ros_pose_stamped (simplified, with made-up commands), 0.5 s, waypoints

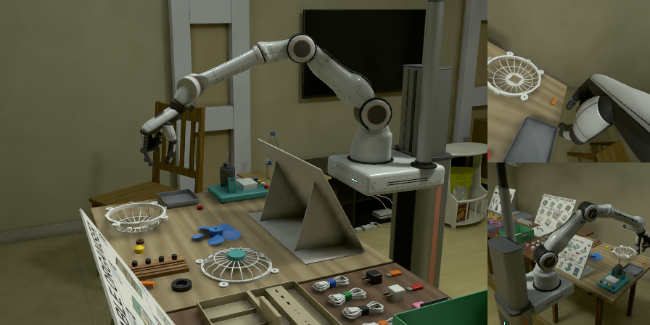R 827 -186 163, -1 -2 -100, 100 -9 -1, 23, tips 22 35 176, 22 96 177, 9 62 104, -14 57 93, -31 55 83. Base. Camera 1085 1624 631, -30 -92 -26, -95 31 -1
pose: {position: {x: 0.8266, y: -0.1855, z: 0.1632}, orientation: {x: 0.737, y: 0.676, z: -0.009, w: 0.004}}
gripper: {position: 0.0231}
thumb: {thumb_x: 0.0219, thumb_y: 0.0346, thumb_z: 0.1759}
index: {index_x: 0.0224, index_y: 0.0963, index_z: 0.1771}
middle: {middle_x: 0.0093, middle_y: 0.0618, middle_z: 0.1042}
ring: {ring_x: -0.0140, ring_y: 0.0570, ring_z: 0.0933}
little: {little_x: -0.0305, little_y: 0.0553, little_z: 0.0835}
base: {forward: 0.0000, left: 0.0000, turn_left: 0.000}

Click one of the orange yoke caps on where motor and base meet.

pose: {position: {x: 0.9116, y: -0.2003, z: 0.0820}, orientation: {x: 0.747, y: 0.664, z: 0.003, w: 0.008}}
gripper: {position: 0.0291}
thumb: {thumb_x: 0.0214, thumb_y: 0.0303, thumb_z: 0.1763}
index: {index_x: 0.0217, index_y: 0.1015, index_z: 0.1782}
middle: {middle_x: 0.0083, middle_y: 0.0620, middle_z: 0.1059}
ring: {ring_x: -0.0145, ring_y: 0.0569, ring_z: 0.0940}
little: {little_x: -0.0304, little_y: 0.0552, little_z: 0.0849}
base: {forward: 0.0000, left: -0.0001, turn_left: 0.000}
